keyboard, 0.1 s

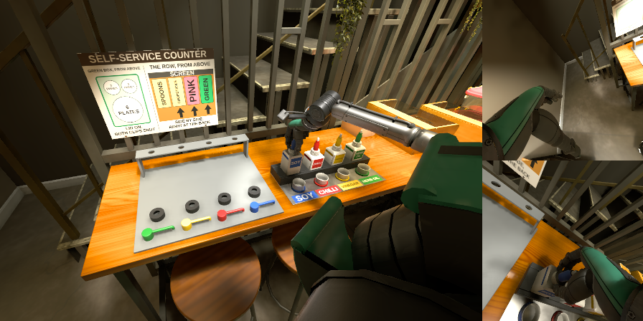R 185 392 604, 4 100 1, -18 -1 98, 24, tips 15 26 124, 24 65 125, 6 65 125, -10 43 56, -22 42 51. L -492 -12 -126, 0 100 0, 71 0 -71, 96, tips 15 12 123, 21 -106 124, 4 -106 125, -13 -107 122, -28 -104 102. Base. Head -45 36. Camera 525, 0 59 81, 100 -1 0

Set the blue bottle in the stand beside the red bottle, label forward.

R> f6 x14 thumb -1 -11 3 index 1 4 1 middle 0 6 2
